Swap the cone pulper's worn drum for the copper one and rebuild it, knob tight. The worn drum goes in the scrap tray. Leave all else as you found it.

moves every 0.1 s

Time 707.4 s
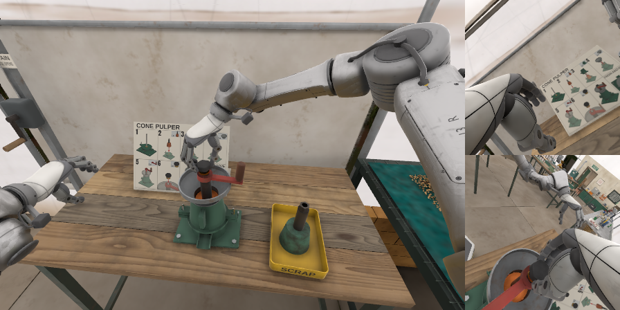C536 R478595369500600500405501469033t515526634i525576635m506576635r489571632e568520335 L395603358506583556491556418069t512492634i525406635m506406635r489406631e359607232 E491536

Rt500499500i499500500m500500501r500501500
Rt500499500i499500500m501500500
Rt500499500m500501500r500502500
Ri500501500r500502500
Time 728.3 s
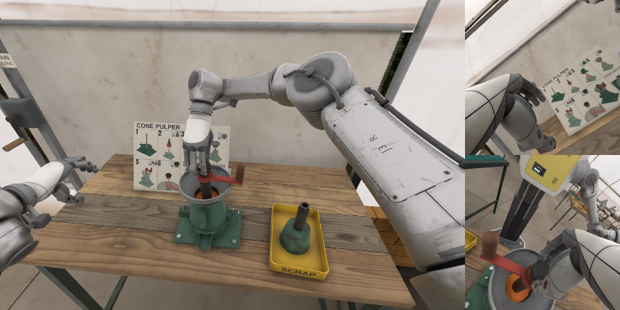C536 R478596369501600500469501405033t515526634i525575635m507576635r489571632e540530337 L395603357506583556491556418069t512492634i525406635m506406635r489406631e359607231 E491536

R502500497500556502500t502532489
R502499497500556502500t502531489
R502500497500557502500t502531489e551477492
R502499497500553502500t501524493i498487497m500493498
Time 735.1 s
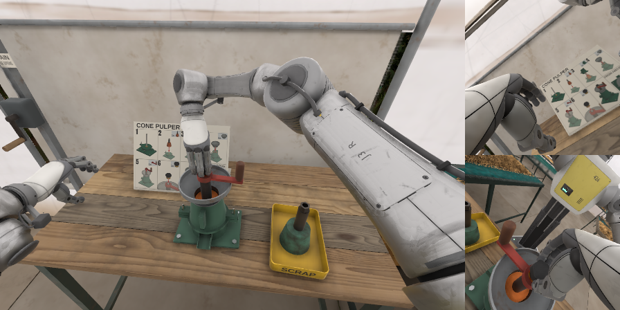C536 R478596369501600501508501400032t515526634i525575635m507576635r489570632e530532335 L395603357506583556491556418069t512492634i525406635m506406635r489406631e359607231 E491536

R502500497499555501500t504542482
R502500497499555501500t504542482m500487496
R502500497500553502500t504542482
R502500497500538502500t504542483
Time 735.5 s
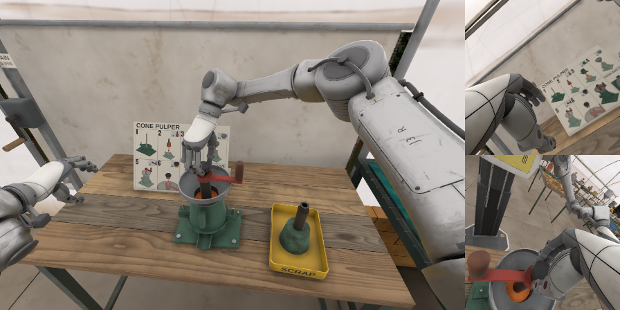C536 R478596369501600500439501421032t515527634i526573635m508577636r489570632e551526338 L395603357506583556491556418069t512492634i525406635m506406635r489406631e358607232 E491536

R500499498500518502500t504542482i496478492
Rt504541483i496480493m498485495
Rt504540483i496481493
R499500499500500500500t504539484
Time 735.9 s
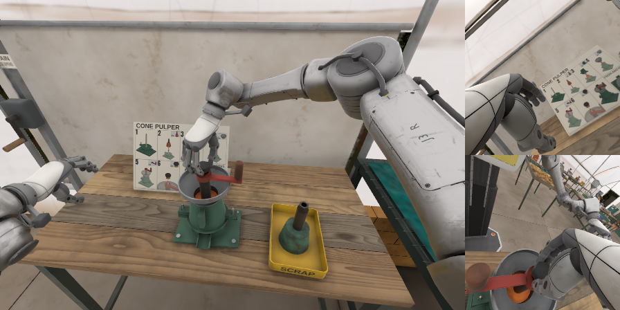C536 R478596369500600500433500425031t515527634i526572635m507577636r489570632e556525338 L394603358506583556491556418069t512492634i525406635m506406635r489406631e358607232 E491536

Rt504539484
Rt504539484
Rt504539484
Rt503538486i497482494
Rt501519495i499491498m500493498
Rt500499500i499500500m500499500
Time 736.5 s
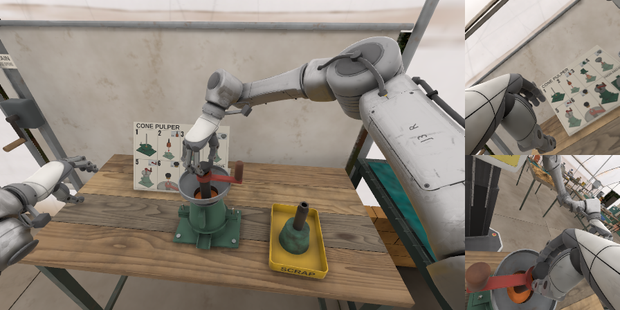C536 R478596369501600500434500425032t515526634i526572635m507577636r489570632e555525338 L394603358506583556491556418069t512492634i525406635m506406635r489406631e358607232 E491536

R499500500i500501500m500501500r500501500
hold
Rt500501500i500501500m500501500r500502500
Rt500500499i500501500m500502500r500502500
R501499499t499496500i499505500m500505500r500506500
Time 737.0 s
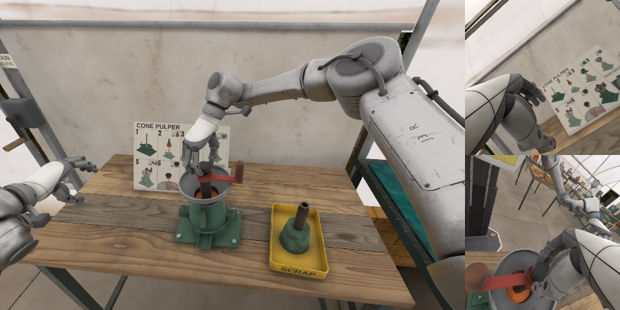C536 R478596369501600500433500426037t514523634i526575635m507579636r489572632e556525338 L394603358506583556491556418069t512492634i525406635m506406635r489406631e359607232 E491536

Rt499492500i499510500m500508500r500512500
Rt499491500i499511500m500508500r500512500
Rt499496500i500506500m499504500
Ri500501500m499500499
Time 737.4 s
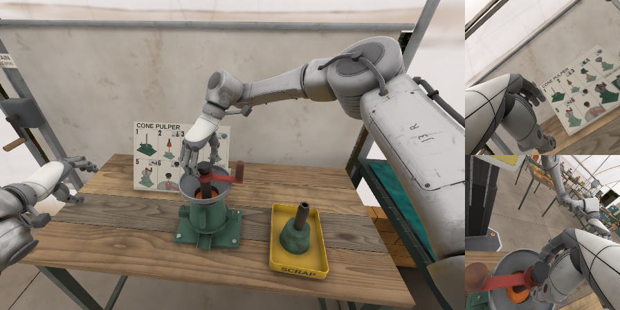C536 R478596369501600500433500426055t513515634i525586635m507588636r489585632e556525337 L395603358506583556491556418069t512492634i525406635m506406635r489406631e359607232 E491536

Rt500501500m500498499
R501492499500501501500m500498500
R500481499
R505471497500499501500
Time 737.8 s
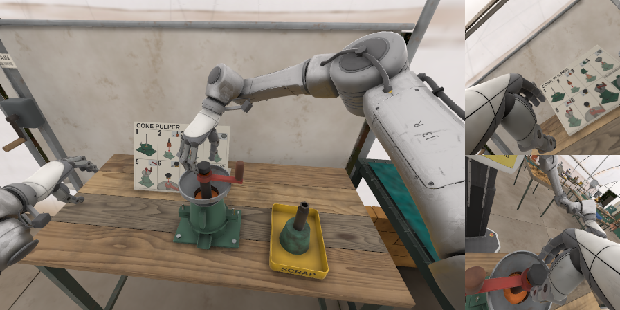C536 R478593369500600500433500426053t513516634i525585635m506586635r489585632e556523337 L395603357506583556491556418069t512492634i525406635m506406635r489406631e359607232 E491536

R512466493500496500500i500501500r500501499
R524469488500491500500t499496500i500504500m500504500r500504499
R535476482500486500500t499493500i500508500m500508500r500508500
R542483479500483500500t499493500i500507500
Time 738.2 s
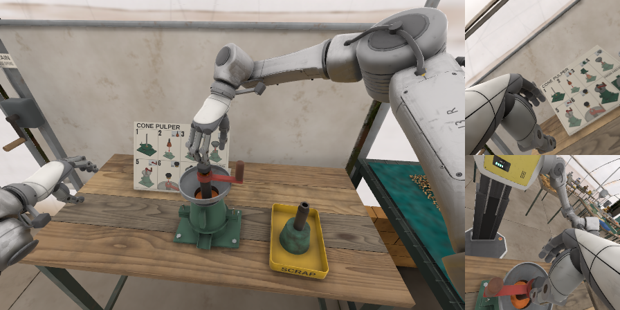C536 R488580364499600501444500417063t512511634i525591635m506591636r489591631e563516334 L395603358506583556491556418069t512492634i525406635m506406635r489406631e359607232 E491536

R544487478500481500500r500505500
R544489478499481499500
R543489478499482499500m500501500e522489491
R543489478499482499500e522489490
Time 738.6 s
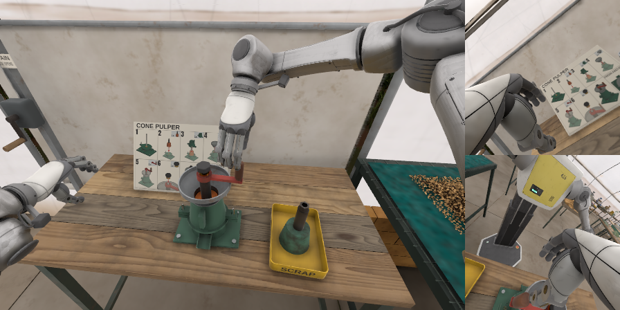C536 R506575355499600501468501405068t512508634i525593635m506593636r489595631e575510330 L394603358506583556491556418069t512492634i525406635m506406635r489406631e359607232 E491536

R543490478499481499500e523491489
R543490479499481499500e523493489
R544490479499482499500e524493488
R543490479499482499500e524493487
